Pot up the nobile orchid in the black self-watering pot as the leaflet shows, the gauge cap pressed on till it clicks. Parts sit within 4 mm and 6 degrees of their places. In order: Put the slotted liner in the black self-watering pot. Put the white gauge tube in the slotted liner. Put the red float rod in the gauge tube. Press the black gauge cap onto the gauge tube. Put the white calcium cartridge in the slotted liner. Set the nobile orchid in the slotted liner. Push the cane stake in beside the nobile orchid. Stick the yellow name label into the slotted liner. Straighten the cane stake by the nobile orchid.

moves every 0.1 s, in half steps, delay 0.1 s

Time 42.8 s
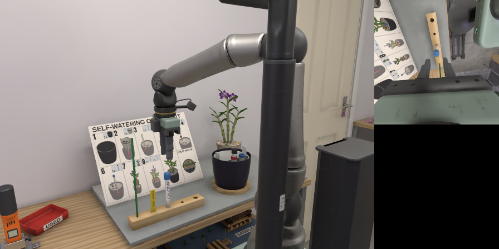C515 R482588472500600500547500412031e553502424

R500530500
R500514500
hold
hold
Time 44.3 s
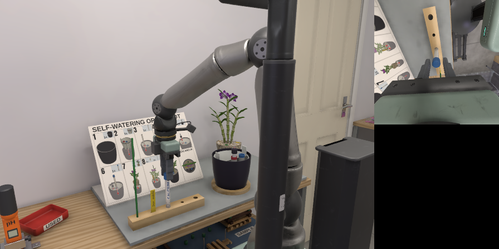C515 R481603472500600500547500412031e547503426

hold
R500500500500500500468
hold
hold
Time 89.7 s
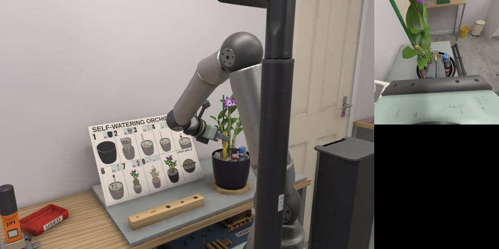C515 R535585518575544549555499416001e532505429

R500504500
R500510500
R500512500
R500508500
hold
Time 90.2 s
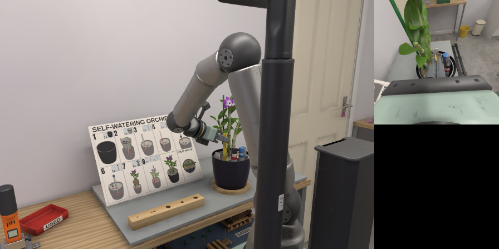C515 R535587518575544549555499416001e530506430

hold
hold
R500514500
R500528500
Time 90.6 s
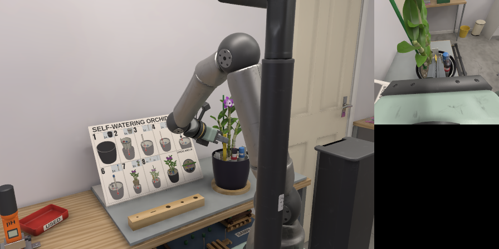C515 R535588518575544549555499416001e529506430

R500538500
R502540499
R500530500
R499518498
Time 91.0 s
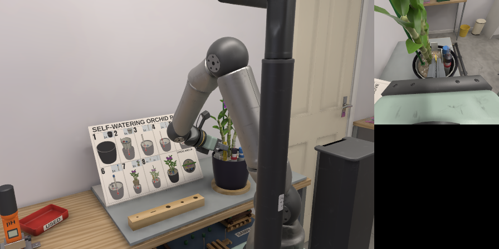C515 R535596518575544549555499416001e523508432

R499510498
R500504500
hold
hold
R500500500500500500512
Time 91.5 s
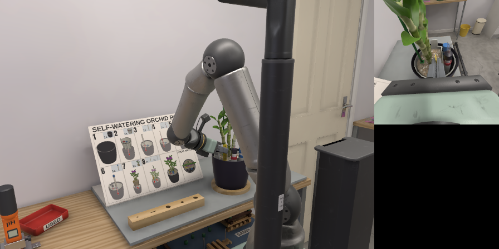C515 R535597518575544549555499416001e522509432

hold
hold
hold
hold
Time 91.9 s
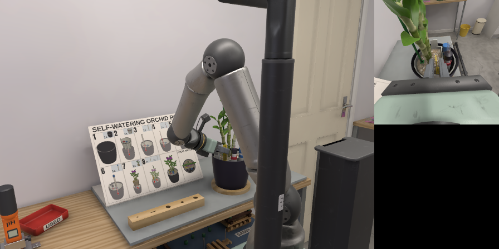C515 R535597518575544549555499416012e522509432

hold
R485492491
R472480480500500500540
R461462465500500500540
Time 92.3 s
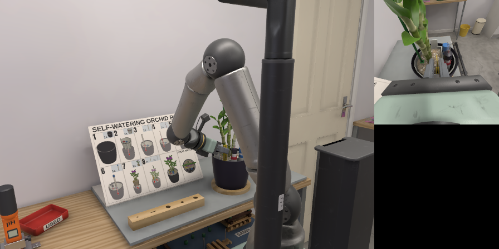C515 R533596517575544549555499416012e523508431

R460446454500500500540
R486432447500500500517
R517424449
R529430457
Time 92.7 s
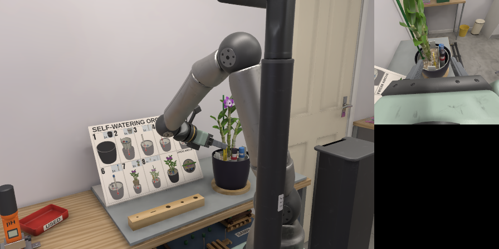C515 R527583506575544549555500417070e540503426

R524444466
R518462475
R511476484
R504490494
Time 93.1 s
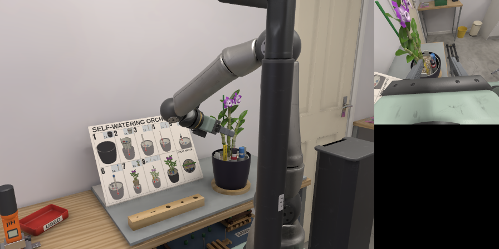C515 R532572499575545549555500417070e554502426

hold
hold
R504480505495494504495
R509458507490484511500
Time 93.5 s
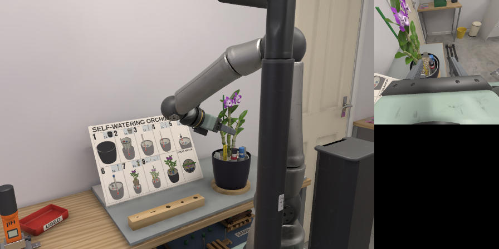C515 R532571499575545549556499417066e557502426

R516434511482474519495e628516510
R515414515474464525500
R518404523465458526495
R516402528460454524500e602536524
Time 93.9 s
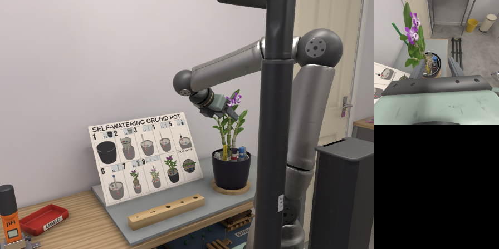C515 R536554502554564555573496432054e587508428

R508414538458452523495e568530536
R504428549458452523500e535522546
R498446555456452519495e506514559
R492462562455450517500e483510573
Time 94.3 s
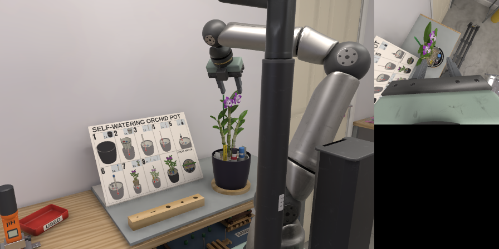C515 R538536511522588543593494465044e596513439

R486480567456454515495e459504577
R483494571458456509500e437498575
R482506569463460505495e432504580
R486518563468466501500e447524595
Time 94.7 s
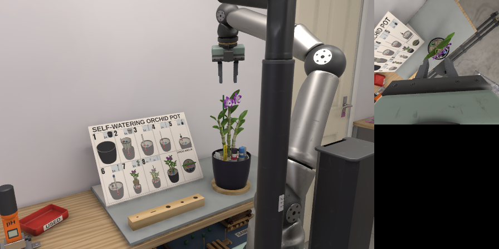C515 R534533526502599515600498501034e584514456

R491526545478476499495
R493528525488486498500
R498516505497494499495
hold
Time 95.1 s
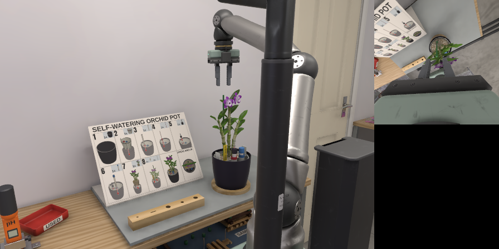C515 R533538534501600500598499517024e580519468

R501502502500500500495
hold
R500500500500502500496
hold
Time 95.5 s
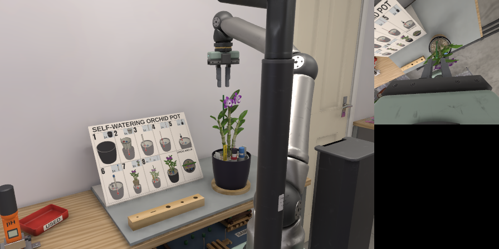C515 R533538534501600500598499517015e580519468

hold
hold
R500514500
R500530500
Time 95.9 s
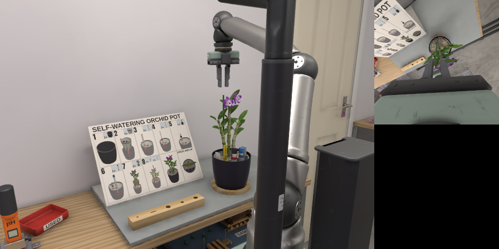C515 R533540534501600500599499517016e581519468

R501538502
R501540502
R500532500
R500520500502500499500
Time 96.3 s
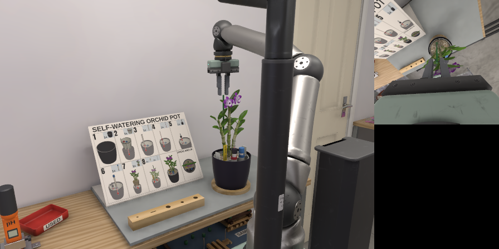C515 R533548534501600500599499517016e584520467

R500510500
hold
hold
R500500500500500500495
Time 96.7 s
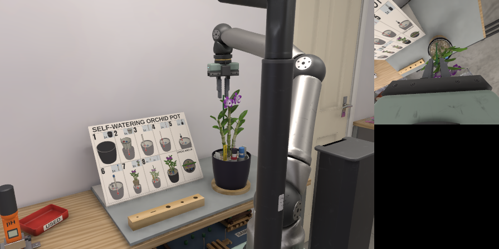C515 R533549534502600501599498517016e585520467

hold
R500500500500500500497
hold
R500500500500500500497
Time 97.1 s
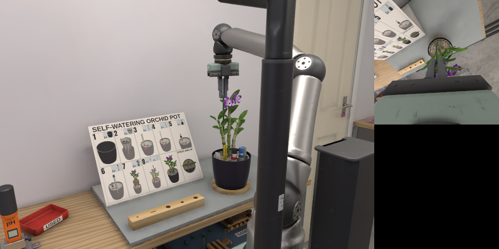C515 R533549534502600501599498517005e585520467

hold
hold
R500500500500500500504
hold
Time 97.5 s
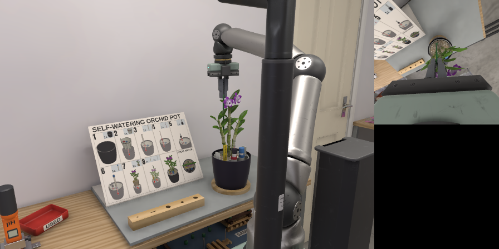C515 R533549534502600501599498517005e585520467

hold
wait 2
R503490503499500503509
R507484506
R507496506501500502500
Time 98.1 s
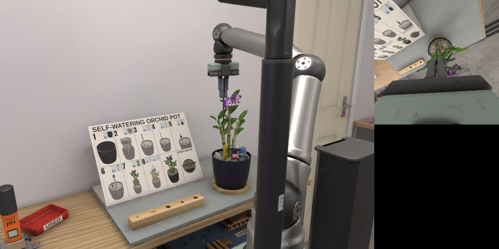C515 R533548535501600500599499517005e585520467

R503510503501500502509
R502510499
R500504500
hold
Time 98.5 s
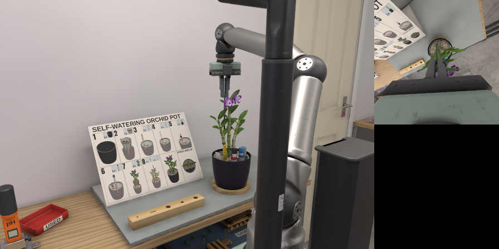C515 R534549535500600500599500517005e586520467

hold
R500500500500500500510
hold
hold
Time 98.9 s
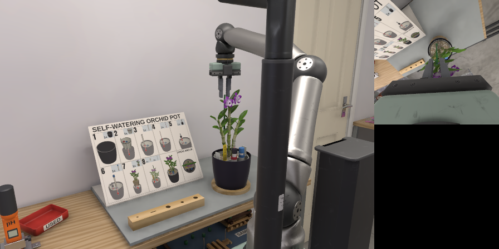C515 R534549535500600501599500517015e586520467

hold
hold
R500482500
R501462497500500500524
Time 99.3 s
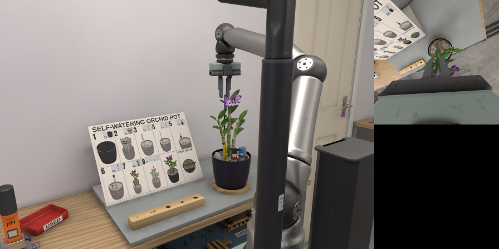C515 R534548535500600500599500517015e585520467

R506446489
R515438478
R524454464e500480465
R528478455
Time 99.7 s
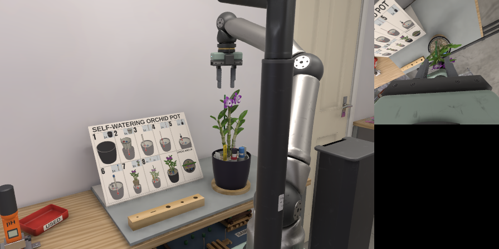C515 R536536532499600501599500517039e584517463

R524490464
R515496478
hold
R502498495
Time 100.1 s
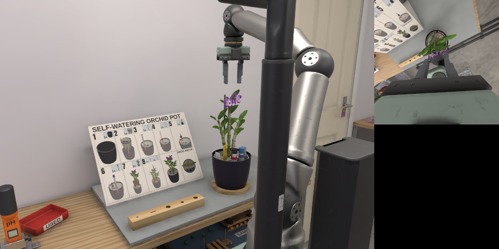C515 R541534525500600501599500517039e587515457

R500500500
hold
hold
R509490490504500500540
R518480475509500500540
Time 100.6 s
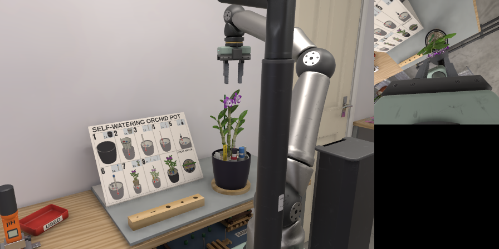C515 R541534524500600501599500517039e587515456

R527468458516500502539
R534460453519500505500
R535458450519500505500
R528466459516500502500
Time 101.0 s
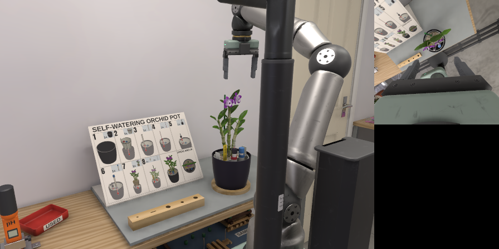C515 R547526515497599514599500517089e595513441

R519476472510500502500
R512484482505500502500
R508494492
hold
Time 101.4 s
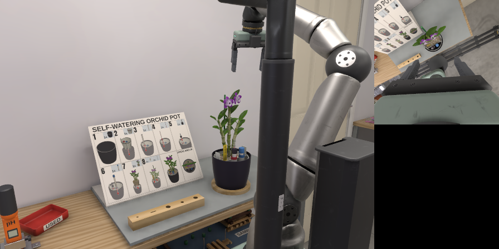C515 R551521509496598521599500517089e599514436

hold
hold
hold
hold
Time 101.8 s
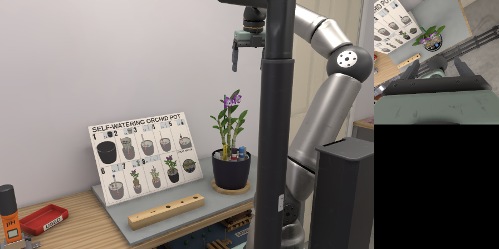C515 R551521509496598521599500517089e599514437

hold
hold
hold
hold
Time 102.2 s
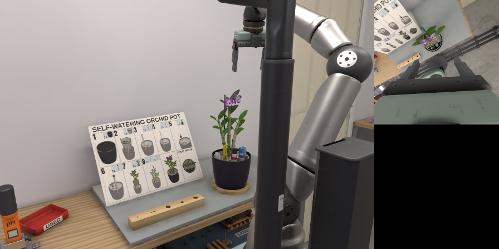C515 R551521509496598521599500517089e599514437

hold
hold
hold
hold
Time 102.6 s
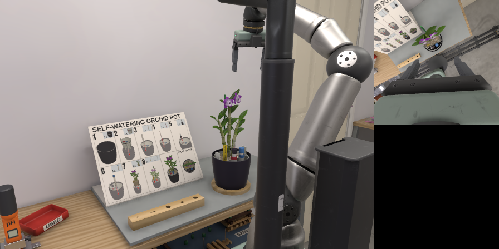C515 R551521509496598521599500517089e599514437

done
